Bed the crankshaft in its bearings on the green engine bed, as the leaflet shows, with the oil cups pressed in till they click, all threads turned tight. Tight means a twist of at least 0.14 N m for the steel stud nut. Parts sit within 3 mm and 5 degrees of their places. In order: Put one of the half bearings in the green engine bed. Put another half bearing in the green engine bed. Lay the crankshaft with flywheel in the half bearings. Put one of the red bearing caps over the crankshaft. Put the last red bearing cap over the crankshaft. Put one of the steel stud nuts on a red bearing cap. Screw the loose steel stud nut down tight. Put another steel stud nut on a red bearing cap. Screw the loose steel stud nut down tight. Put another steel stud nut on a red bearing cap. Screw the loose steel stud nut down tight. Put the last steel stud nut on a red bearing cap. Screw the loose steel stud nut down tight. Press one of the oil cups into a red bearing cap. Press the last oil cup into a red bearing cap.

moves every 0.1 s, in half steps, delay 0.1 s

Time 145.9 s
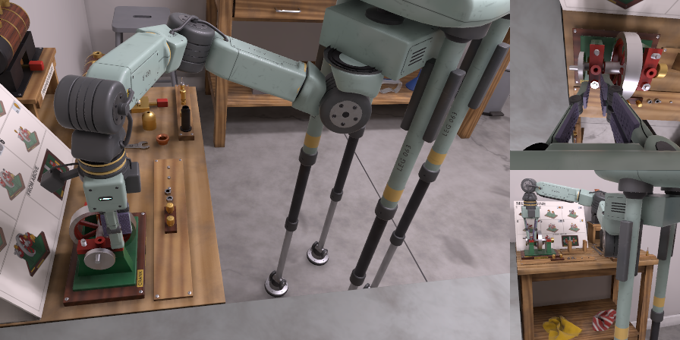C541 R453637364500600500476500597015e472592451

R501500497500608500500
R500500496500610500500
R499500498500584500500
R499500498500542500510
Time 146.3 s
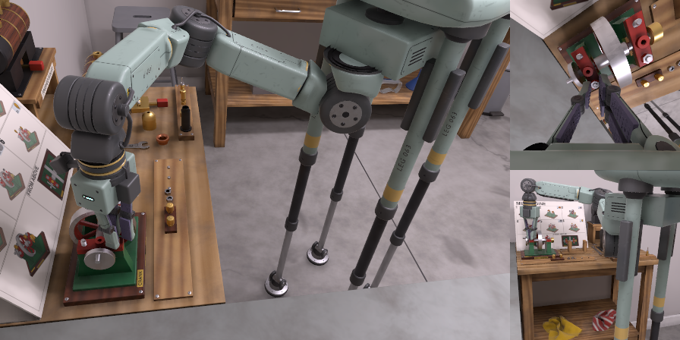C541 R453637363500600500541500591013e473588451

R501500502500476500505e496512500
R502500503500420500500
R502500503500392500500
R500500504500392500500
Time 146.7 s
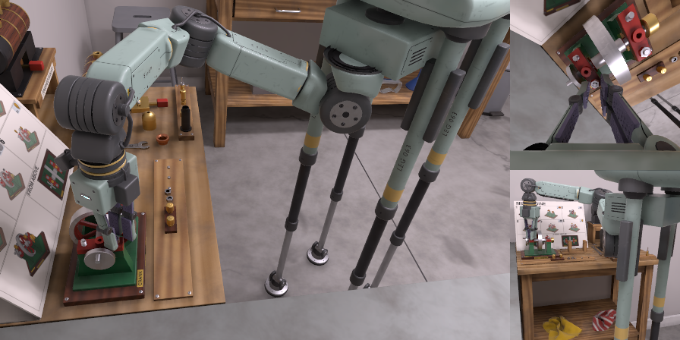C541 R453637363500600500533500594018e473590451

R499500503500420500500
R498500501500460500492
R502500499500522500500
R501500497500580500500
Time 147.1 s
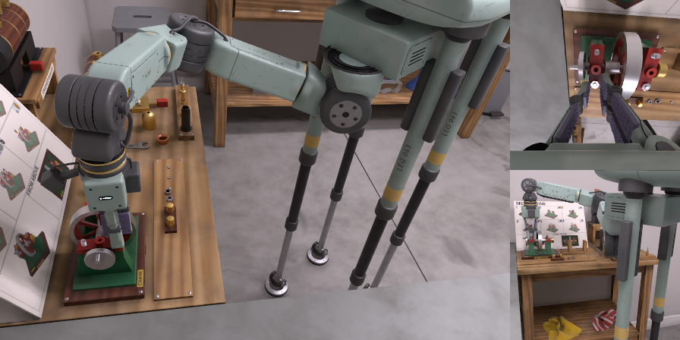C541 R453637364500600500476500597015e472592451

R500500496500608500500
R500500496502610499496
R501500497502580499500
R502500499500540500510
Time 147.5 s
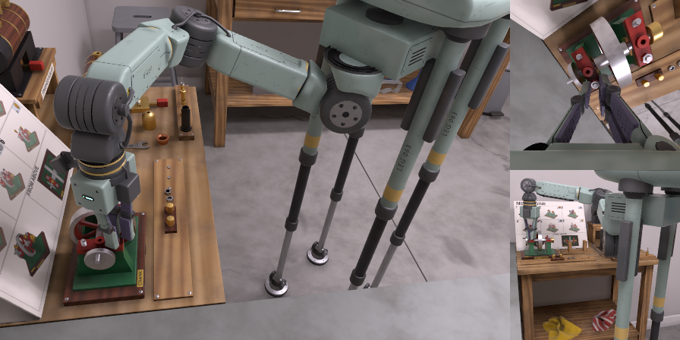C541 R453637363500600500541500591013e473588450

R503500501500476500505
R502500503500420500500
R500500504500392500500e490528503
R499500505500394500500
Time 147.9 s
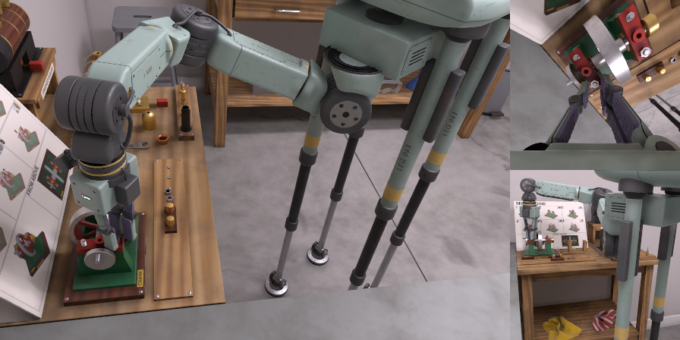C541 R453637363500600500523500597018e472590451

R499500503500420500500
R500500500500458500492
R501502497500524500500
R501502497500580500500
